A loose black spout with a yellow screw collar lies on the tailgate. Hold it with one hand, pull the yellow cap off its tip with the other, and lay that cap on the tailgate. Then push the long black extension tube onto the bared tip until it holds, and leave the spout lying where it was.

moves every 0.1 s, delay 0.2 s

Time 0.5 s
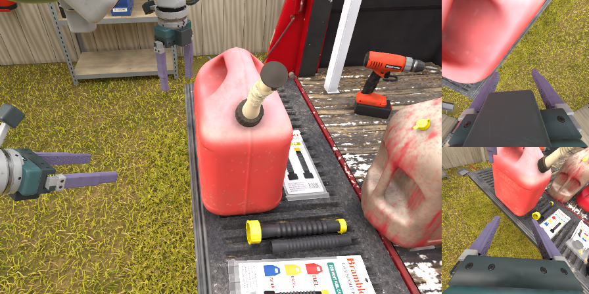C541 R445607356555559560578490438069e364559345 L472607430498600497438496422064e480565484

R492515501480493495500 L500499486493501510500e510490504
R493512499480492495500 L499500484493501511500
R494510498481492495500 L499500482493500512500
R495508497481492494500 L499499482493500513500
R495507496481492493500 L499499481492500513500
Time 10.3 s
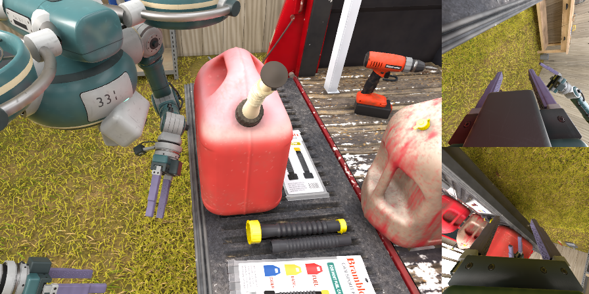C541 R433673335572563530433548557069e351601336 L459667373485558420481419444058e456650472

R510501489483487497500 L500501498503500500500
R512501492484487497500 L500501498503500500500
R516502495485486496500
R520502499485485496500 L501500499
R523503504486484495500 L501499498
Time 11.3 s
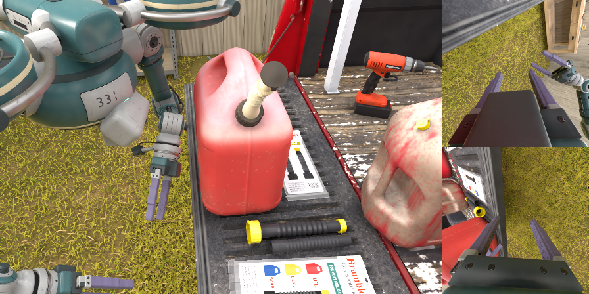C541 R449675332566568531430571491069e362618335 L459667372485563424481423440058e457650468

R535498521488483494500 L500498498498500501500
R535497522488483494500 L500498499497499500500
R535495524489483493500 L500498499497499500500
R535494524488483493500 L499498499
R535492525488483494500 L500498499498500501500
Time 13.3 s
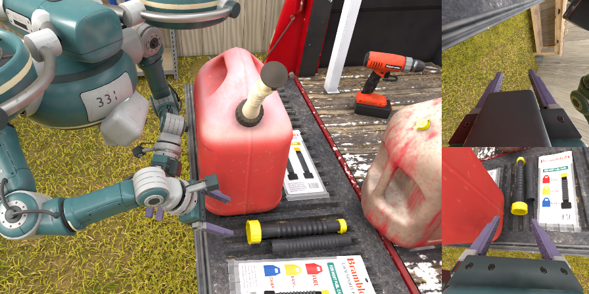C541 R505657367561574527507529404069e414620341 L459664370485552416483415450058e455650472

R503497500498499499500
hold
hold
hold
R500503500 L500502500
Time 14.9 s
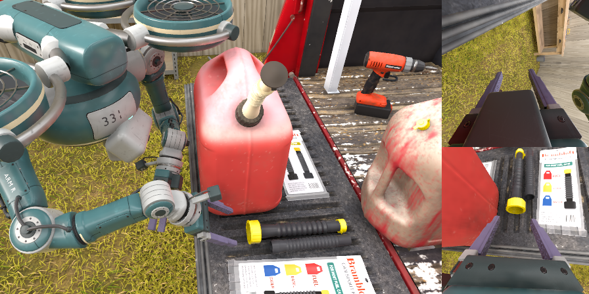C541 R506668367562574525509525404069e415632341 L459676370485552416483415450058e454663471

R507506502
R515512504
R521517506
R522517505
R522517505
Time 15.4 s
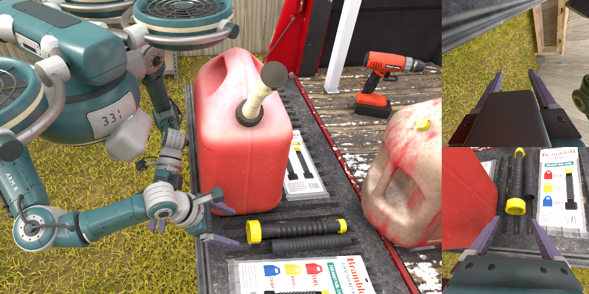C541 R509671368562574525509525404069e419633344 L459677370485552416483415450058e454663471

R521516505
R519515505
R516512504499501500500
R510508502
hold
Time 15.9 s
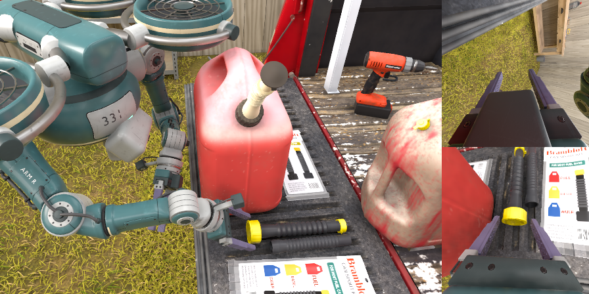C541 R519678370562574526509525404069e427632352 L459677370485552416483415450058e454663471

R501501500500500500500
R500500500500500500460
R500500500500500500460
R500500500500500500460
hold
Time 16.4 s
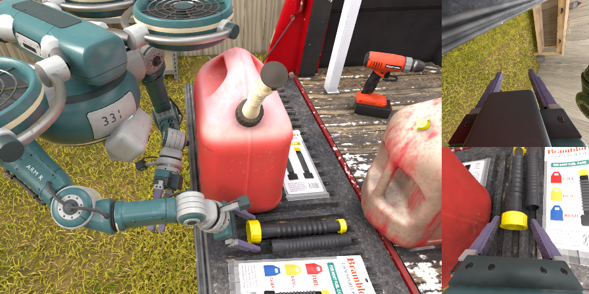C541 R521680370562574525509525404069e428632354 L459677370485552416483415450058e454663471

R500500500500500500460
R500500500500500500460
R500500500500500500490
R500500500500500500490
R499498500500500500490
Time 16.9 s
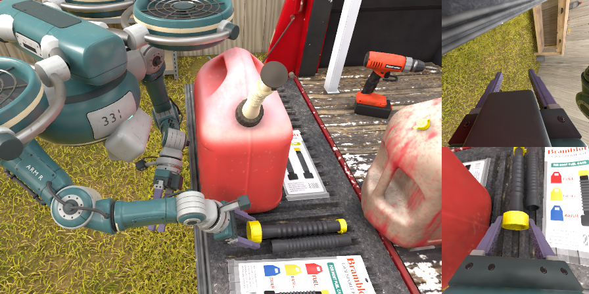C541 R521680370562575525509525404055e428632354 L459677370485552416483415450058e454663471

R496488499
R493477499
R491471498
R492474499 L500500500
R495484500
R498493501
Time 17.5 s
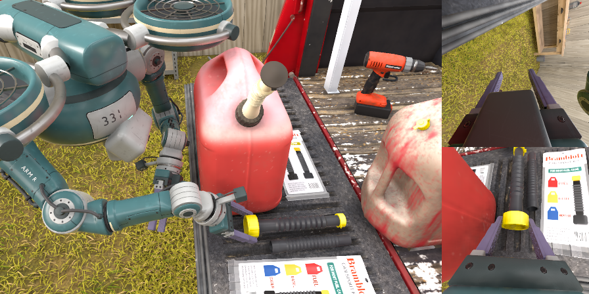C541 R518671370562575524509524403055e426630349 L459677370485552416483415450058e454663471

R500499500
hold
hold
R490497497501500498500
R477495492502500497500
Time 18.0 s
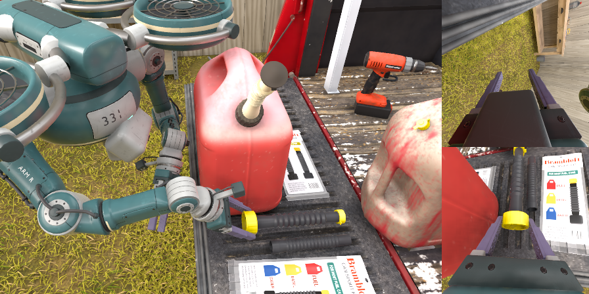C541 R517669370562575525509525404055e425629348 L459677370485552416483415450058e454663471

R463495484503501497500 L500499499
R456496478504501496500 L500498499
R452500474504501495500
R450504474505501495500 L501498500500499499500
R448509476505501495500 L501498500
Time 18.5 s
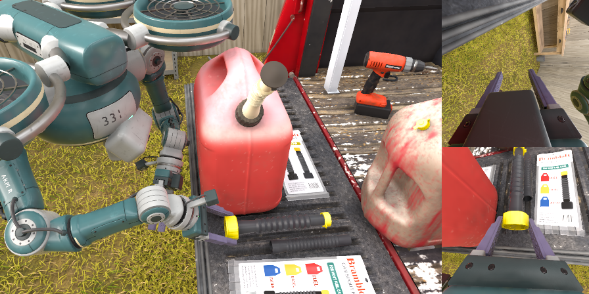C541 R502667362567569527509528405055e407634338 L459676370485552416483415450058e455663471

R448512480505501495500 L501498500
R447515484505501495500 L501498500
R447517489505501495500 L501498500
R446519495505500495500 L501498499
R446520500505500495500 L501498499
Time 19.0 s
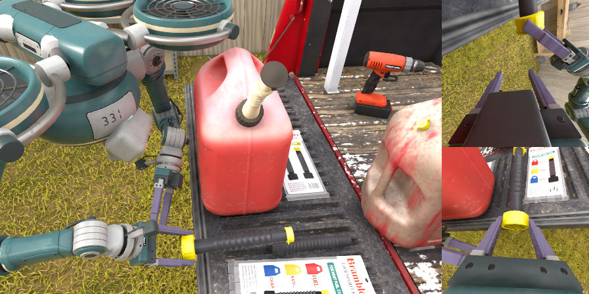C541 R477673354573561531510535407055e378634333 L460675370486552416483415450058e455663471

R447521505506500495500
R448521509506500495500 L502498500
R450521512506500495500
R454519513505500495500e469491515 L501499499
R464515509e478495513 L499504491
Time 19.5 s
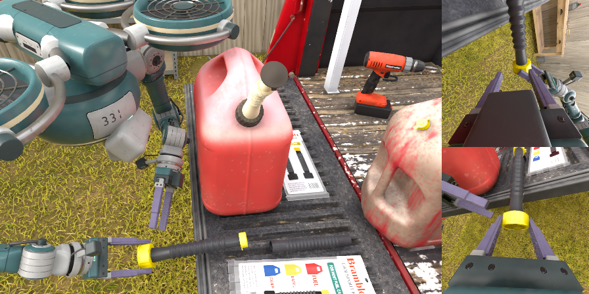C541 R452682356578552536513543410055e356627337 L460674370486553416483415450058e455663470

R477509505502500498500e486497509 L497510481
R490503501e494500505 L496517471
Re498500502 L496520467
L496519470
R500500501500500499500 L496515476
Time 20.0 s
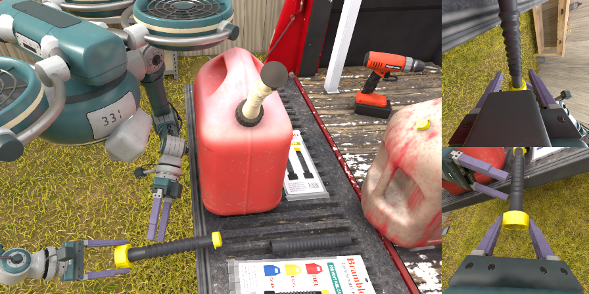C541 R442686359580548537514545412055e349625341 L459680361486553416483415450058e454663463

L497510486
L499504494
hold
L501500500500500500460
L500500500501500500460
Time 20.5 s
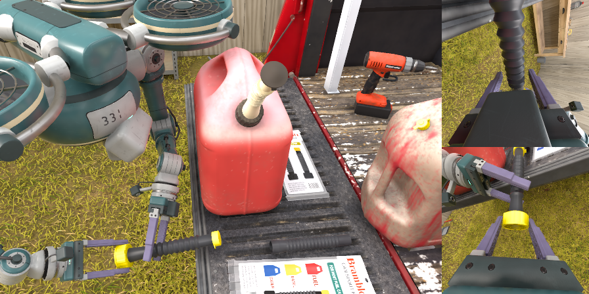C541 R442686359580547537514545412055e349626342 L458684354486553416483415450058e453663457

L500500500501500500460
hold
hold
L500500500500500500460
L500500500500500500460
hold
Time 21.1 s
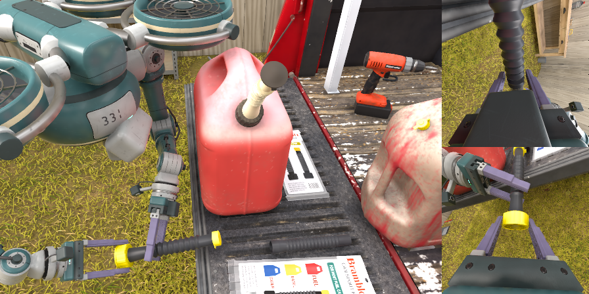C541 R442686359580547537514545412055e349626342 L458684354486553416483416449037e453663457

hold
hold
hold
hold
R500500500500500500521
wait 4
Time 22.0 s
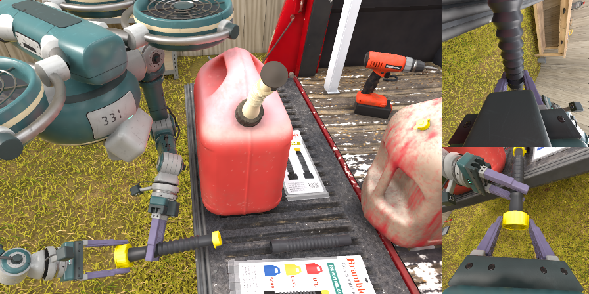C541 R442686359580548537514545412055e349625341 L458684354486553416483416449031e453663457

hold
hold
hold
R496498497
R485492493
R478487489500500501484e492470494 L499500500500500499500
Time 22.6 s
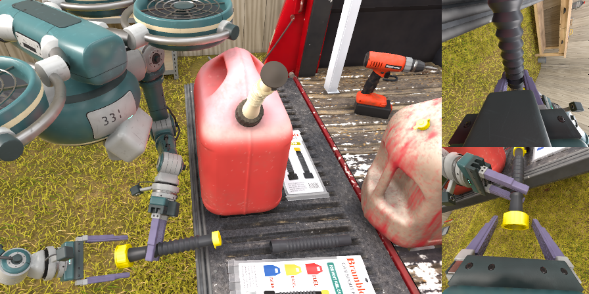C541 R442686359580547537514545412076e349625342 L458684354486553417483416449031e453663457

R480487490500499503500 L496502502500503497500
R490488496500497504500e510467483 L493504504500506496500
R494490497500497506500e517465480 L493505506500507495500
R496493496499497508500e516471485 L491506507501508494500
R498497496498497509500e508485492 L488507508501509494500
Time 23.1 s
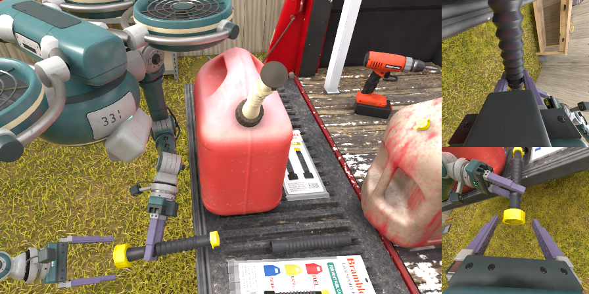C541 R435681355577550539514546412072e350610336 L456685355484554417478416450031e454663458

R504497500498495509500e500503500 L487509508501510493500
R507498501498495510500e496516505 L487509510500510493500
R509498498497496512500e495527507 L485510511501511492500
R510499496496497513500 L482511513501513491500
R511499496496499514500 L479513515501514489500
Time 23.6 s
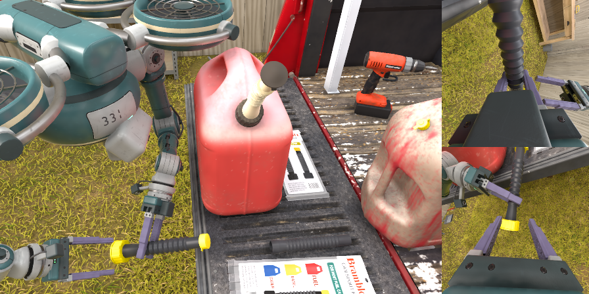C541 R436679355566562542514545412060e351611336 L451689359478557420461420454031e457663462

R512496496497500515500 L478515517501516488500
R511493496498503515500 L477516518502516488500
R510490496499505514500 L477517518503517488500
R507488496501508512500 L477517518504517488500
R505486496504511511500 L477517518504517488500
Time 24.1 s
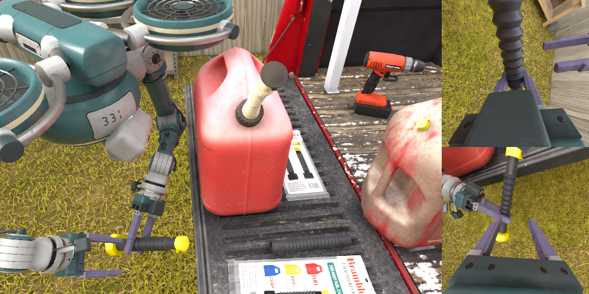C541 R441677353550577539504543410060e357624335 L441695366471563428438430464031e459663465

R502485497506514510500 L478517518504516488500
R499485497508516509500 L479516518504516488500
R497487498508516508500 L482514517504515489500
R497490499509515507500 L484512514503514490500
R499496502507511506500 L489509510502511492500
